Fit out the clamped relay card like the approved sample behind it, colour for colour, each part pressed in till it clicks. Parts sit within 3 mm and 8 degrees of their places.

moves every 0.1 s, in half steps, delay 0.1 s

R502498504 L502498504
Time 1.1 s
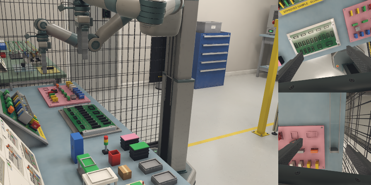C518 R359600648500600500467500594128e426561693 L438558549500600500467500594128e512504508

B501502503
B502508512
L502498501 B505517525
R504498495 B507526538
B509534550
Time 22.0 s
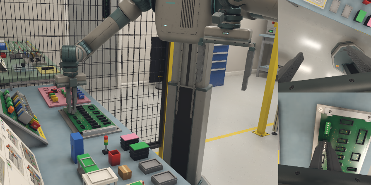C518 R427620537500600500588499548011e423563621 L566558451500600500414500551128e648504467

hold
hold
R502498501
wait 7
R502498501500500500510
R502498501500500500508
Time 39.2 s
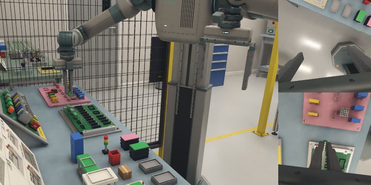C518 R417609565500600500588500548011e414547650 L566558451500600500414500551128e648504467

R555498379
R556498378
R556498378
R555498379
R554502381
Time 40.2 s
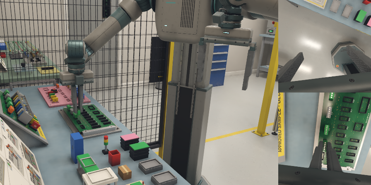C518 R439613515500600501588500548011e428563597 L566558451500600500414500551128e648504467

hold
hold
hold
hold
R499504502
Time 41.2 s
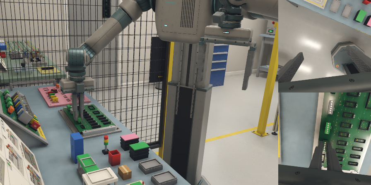C518 R439619514500600500588500548011e430565598 L566558451500600500414500551128e649504467

R500536510
R500532510
R501514506
R499496502
R500492500
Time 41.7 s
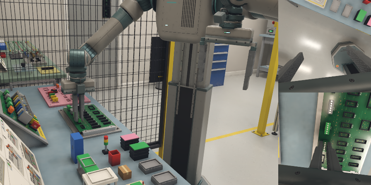C518 R439621514499600499588501548011e431566598 L567558452500600500414500551128e648504467

hold
hold
R499492502
hold
R500498503
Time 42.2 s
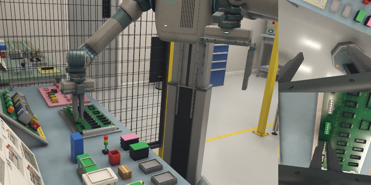C518 R439621514500600500588500548011e431566598 L566558451500600500414500551128e649504467

hold
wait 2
R500498503500500500510
R500498503500500500508
R500496503
R496478509
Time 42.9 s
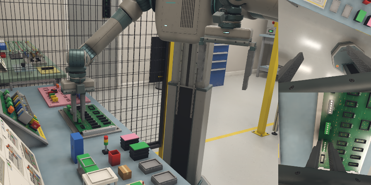C518 R439620514500600500588500548019e431566598 L566558451500600500414500551128e649504467

R490452520
R475446551
R461456585
R451478612
R446488622500500500503e457478617
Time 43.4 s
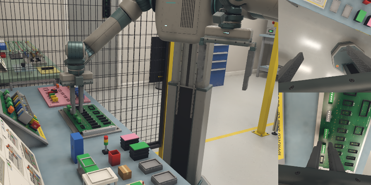C518 R436613521500600500588500548019e427564604 L566558451500600500414500551128e649504467

R445496623e459470621
R445498623
R445500621501500498500
R446500622
R446500622
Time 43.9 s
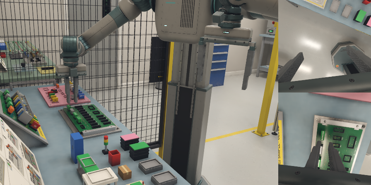C518 R424612547500600499588501548022e418557631 L566557451500600500414500551128e649504467

R446498622
R446498622
R445498621
R446498622
R446498622e484378597
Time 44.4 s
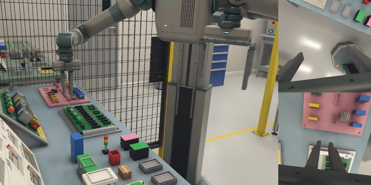C518 R412612573500600500588500548022e414542659 L566557451500600500414500551128e648504467

R448498620
R447498617
R451498612
R454498605
R455496603e469308468 Le498500499
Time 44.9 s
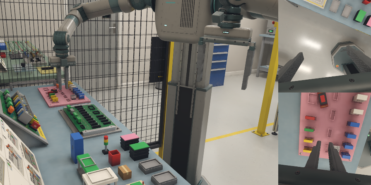C518 R400612599500600500588500548022e410511677 L566557452500600500414500551128e648504467

R453496606
R448494616
R446494622
R448498623
R448502620
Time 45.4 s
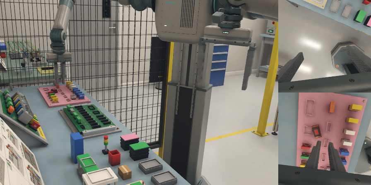C518 R388612625500600500587500548022e406472669 L566558451500600500414500551128e648504467

R453508609
R462516586
R475522558
R488516531
hold
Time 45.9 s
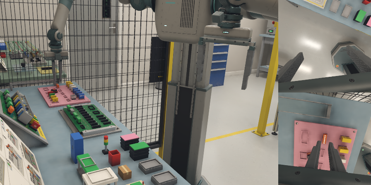C518 R380615644500600499588500548022e408471671 L566557452500600500414500551128e648504467

hold
R504498501
hold
hold
hold
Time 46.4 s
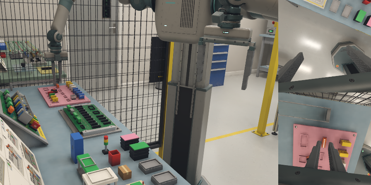C518 R379616645500600500588500548022e408472672 L566557451500600500414500551128e648504467

R504498501
R506496499
hold
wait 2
R499516502
R497532500
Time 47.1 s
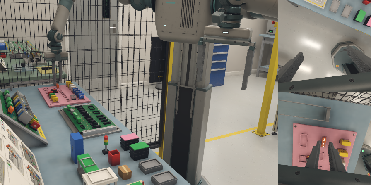C518 R379615645500600500588500548022e408472671 L566557451500600500414500551128e648504467

R500540500
R500534500
R502522501
R502514501
hold
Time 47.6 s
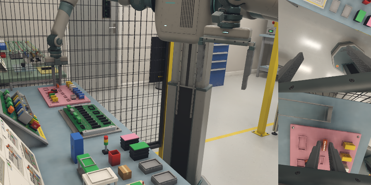C518 R379623645500600500588500548022e407480673 L566557452500600500414500551128e648504467

hold
hold
R502498501499498502478
hold
hold
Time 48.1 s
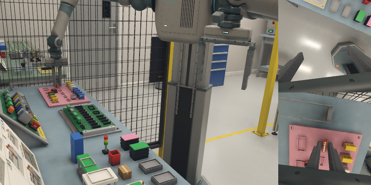C518 R378624645500600500587500549012e407481673 L566557451500600500414500551128e648504467

hold
R502492501
R502470501
R505444496
R518426468
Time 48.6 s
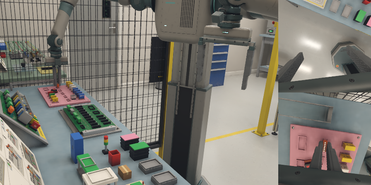C518 R378621645500600499587501549011e407480673 L566557452500600500414500551128e648504467

R533424437
R547442408501500498500
R553464393e490494476
R559486385
R558496382
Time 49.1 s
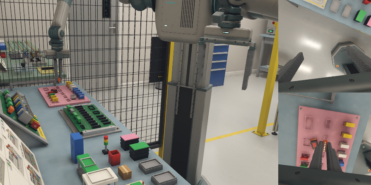C518 R386609629500600500587500549011e407468668 L566557451500600500414500551128e648504467

R559500385
R555498389
R548496404
R540496418e532696555
R534498429e535692533
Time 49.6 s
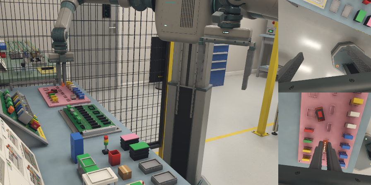C518 R398609605500600500587500549011e406489673 L566557451500600500414500551128e648504467

R539498422e531684495
R548500406
R554498391
R557498381
R558498379
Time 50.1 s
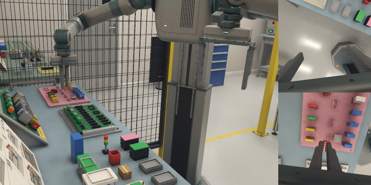C518 R407609585500600500587500549011e412527672 L566557452500600500414500551128e648504467

R558498379
R558498382
R557498383
R557498383
R558498382
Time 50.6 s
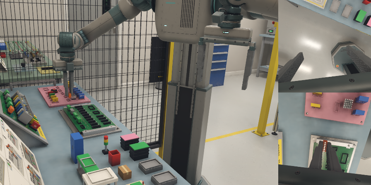C518 R419609559500600500587500549011e416551646 L566557451500600500414500551128e648504467

R558498382
R558498382
R557498383e532526370
R557498383e534518371
R557498383e537512374
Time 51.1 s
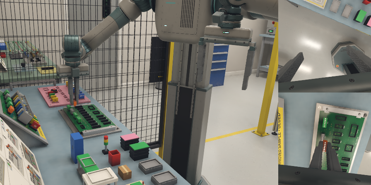C518 R431609533500600501587500549011e422562618 L566558451500600500414500551128e648504467

R557498383e543508376
R554502384e547504381
R553514390e550502390
R543530410e546504412
R528542444e535508451
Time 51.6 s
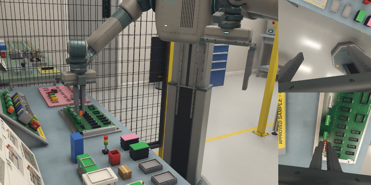C518 R443611507500600501587499549011e431563591 L566558451500600500414500551128e649504467

R512542477e520510482
R501528498
hold
hold
hold
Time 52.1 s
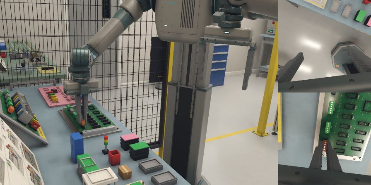C518 R446617502500600500587500549011e436565586 L566557451500600500414500551128e649504467

hold
hold
hold
R498498503
hold
R498498503
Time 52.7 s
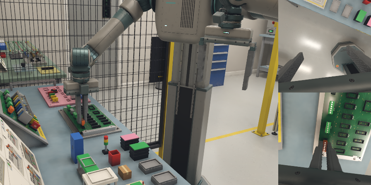C518 R445617502500600500587500549011e435565586 L566558451500600500414500551128e649504467

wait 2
R502506504
R502512504
R503520507
R501524506
R501532508
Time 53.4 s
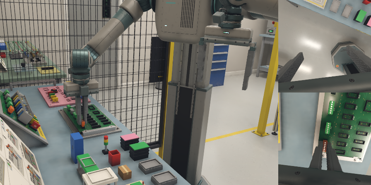C518 R446619503500600500587500549011e436565586 L566558451500600500414500551128e649504467

R501540513
R501536513
R499534512
R500516507
R499498504
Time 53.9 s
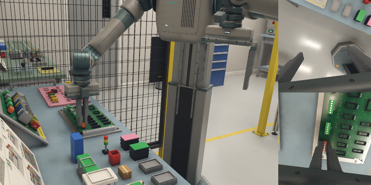C518 R446621503499600498587501549011e436566587 L567557452500600500414500551128e648504467

R499494502
hold
hold
hold
hold
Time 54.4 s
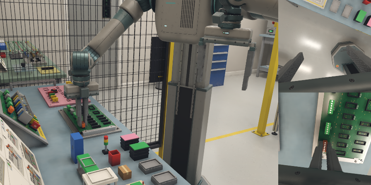C518 R446621503500600500587500549011e437567587 L566558451500600500414500551128e649504467

R500498503500500500500
hold
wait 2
R500498503500500500510
R500498503500500500508
hold
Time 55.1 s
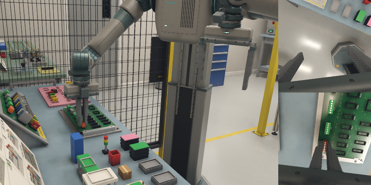C518 R446621503500600500587500549020e437566587 L566558451500600500414500551128e649504467

hold
R499498504
R495476514
R490452527
R478444561
R468458595
R460478624
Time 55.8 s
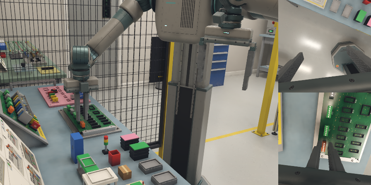C518 R444613508500600499587501549019e432566594 L566558451500600500414500551128e649504467

R457490634503502500519e453496619
R457496634e457488624
R455500633e459480628
R457500634501500498500
R457500634
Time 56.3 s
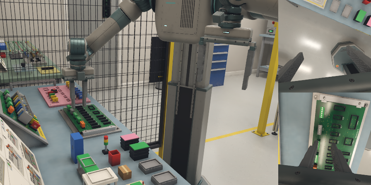C518 R434612536500600500588501548038e423563622 L566557451500600500414500551128e649504467

R457498634
R457500634
R457500634
R458500633
R458498633
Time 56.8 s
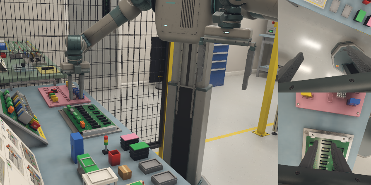C518 R426612562500600499588500548038e419555647 L566557451500600500414500551128e649504467

R458498633e480384626
R460498624e480372609
R464498612e480364589
R469498601500502500500e479356564
R470498592e467328533
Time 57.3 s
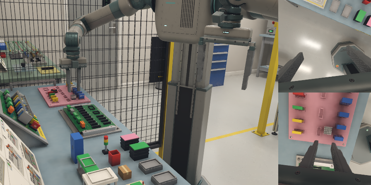C518 R416612592500600500587500548038e414523677 L566557452500600500414500551128e648504467

R473498584e456304493
R474496580e456300458
R472496591e466310441
R466496609
R461496625
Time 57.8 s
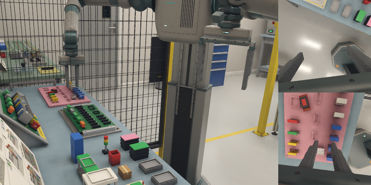C518 R410612608500600500588500548038e406489673 L566558451500600500414500551128e648504467

R459496631
R458498633
R461502629
R466510611
R475520586e495500486
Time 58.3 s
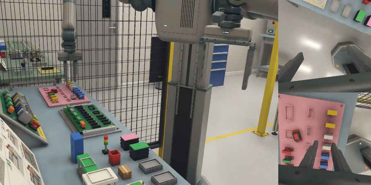C518 R401612636500600499588500548038e406465665 L566557452500600500414500551128e648504467

R484520553502500501500e495510494
Re495512496
hold
R502498501
hold
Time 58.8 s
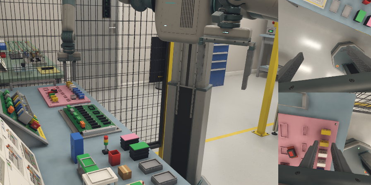C518 R397616648500600500588500548038e406465663 L566557451500600500414500551128e648504467

hold
hold
hold
R506498499
hold
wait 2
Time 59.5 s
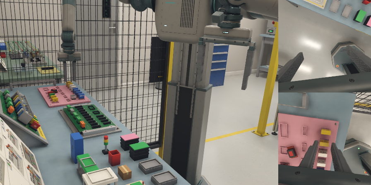C518 R397616647500600500588500548038e406465664 L566557451500600500414500551128e648504467

R503516500
R502532497
R502540497
R503532500
R502520501
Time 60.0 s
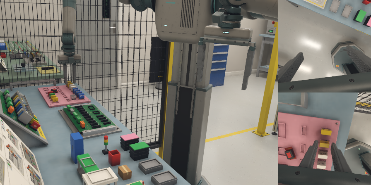C518 R398620647500600500588500548038e406470666 L566557451500600500414500551128e648504467

R502510501
hold
hold
hold
R502498501500500500462
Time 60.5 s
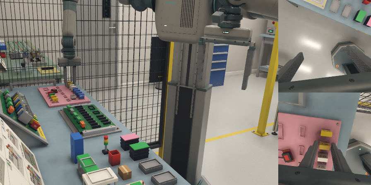C518 R397623647500600500588500548038e406473668 L566557451500600500414500551128e648504467

hold
hold
hold
hold
hold
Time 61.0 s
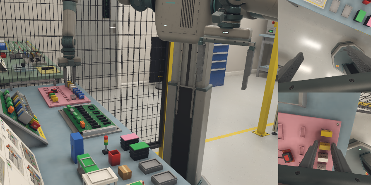C518 R397623647500600500588500548029e406473668 L566557451500600500414500551128e648504467

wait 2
R504494501
R504472501
R506446495
R513426468
R529426437e506438472
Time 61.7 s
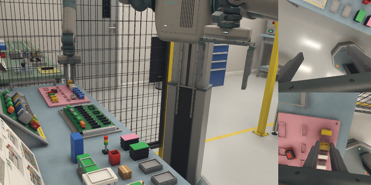C518 R398616646500600500588500548028e406466665 L566557452500600500414500551128e648504467

R539442405
R546466388
R548484379
R548496379
R547498381
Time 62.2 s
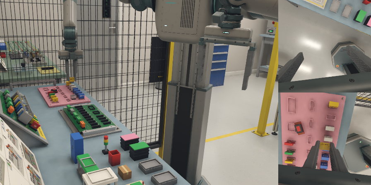C518 R407608622500600501588500548028e406468666 L566558451500600500414500551128e648504467

R546500385498498499500e497636542
R538498399e513668557
R534498419499500502500e529694563
R528498431e541704549
R526496433e542698518
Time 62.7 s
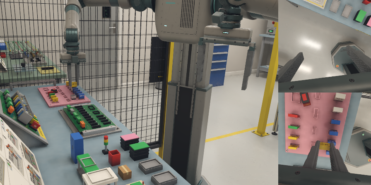C518 R414609602500600500588500548028e407494675 L566558451500600500414500551128e648504467

R532498422
R538500407
R543500393500498500500
R544498384
R546496378e512616371
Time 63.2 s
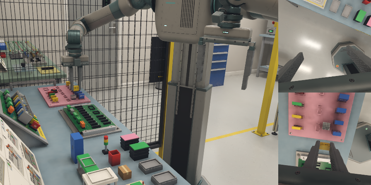C518 R421609583500600500588500548028e414534670 L566557451500600500414500551128e648504467

R547498376e510594364
R547506381e514580365
R545518387e523572373
R534534416e525556407
R520546452
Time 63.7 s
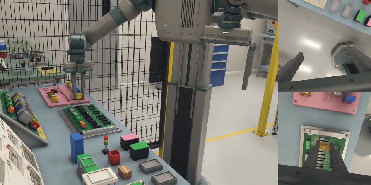C518 R431611557500600500587500548028e418555642 L566558451500600500414500551128e648504467

R508540486
R503524500
hold
hold
hold
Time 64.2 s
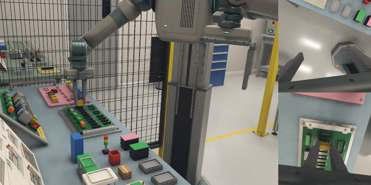C518 R433617553500600500587500548028e421560637 L566557452500600500414500551128e649504467

hold
hold
R499498504
hold
R498498503
hold
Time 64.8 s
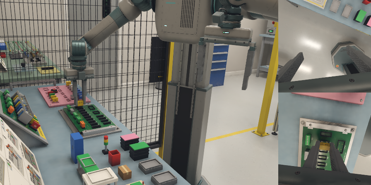C518 R433617553500600500587500548028e421560637 L566558451500600500414500551128e648504467

hold
hold
R502504501
R503510502
R503518502
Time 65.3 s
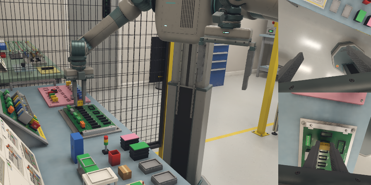C518 R432617553500600500587500548028e421560637 L566558451500600500414500551128e648504467

R501524506
R501530508
R501536508
R500538510
R501526508
